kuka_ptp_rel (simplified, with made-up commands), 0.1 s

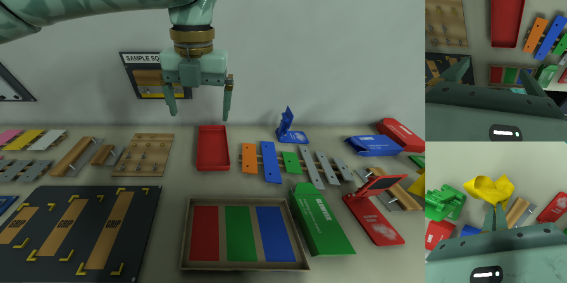R joints 131 94 -104 86 -141 130 -97, 389 -630 927, -3 -2 -100, -65 76 0, 4. L joints 134 16 -94 90 157 -116 104, 486 35 1056, 0 0 -100, -15 -99 0, 110. Torso joints 202. Base. Camera 210 1 1237, 71 1 -71, 1 -100 0

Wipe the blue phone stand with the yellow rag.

R: PTP_REL {A1 -1.34, A2 -2.66, A3 -0.05, A4 -0.96, A5 1.97, A6 -1.46, A7 13.36}
R: GRIP(5.6)
